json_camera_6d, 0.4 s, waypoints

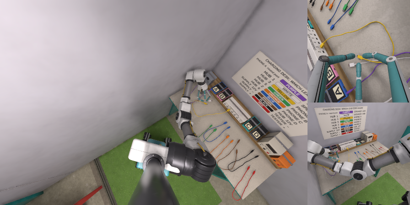R 471 -26 1135, 40 65 64, -61 -34 72, 24, tips 0 -18 200, 16 9 200, -16 9 200. Base. Camera 1142, 0 -36 -93
{"arm": {"position": [0.471, -0.026, 1.135], "rotation": [-0.687, 0.679, -0.259, -0.605, -0.338, 0.721], "gripper": 0.024, "thumb": [0.000, -0.018, 0.200], "index": [0.016, 0.009, 0.200], "middle": [-0.016, 0.009, 0.200]}, "base": [0.000, 0.000, 0.000]}

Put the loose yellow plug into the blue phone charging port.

{"arm": {"position": [0.505, 0.002, 1.207], "rotation": [-0.474, 0.820, -0.320, -0.758, -0.195, 0.622], "gripper": 0.024, "thumb": [0.000, -0.018, 0.199], "index": [0.015, 0.009, 0.199], "middle": [-0.016, 0.009, 0.199]}, "base": [0.000, 0.000, 0.001]}
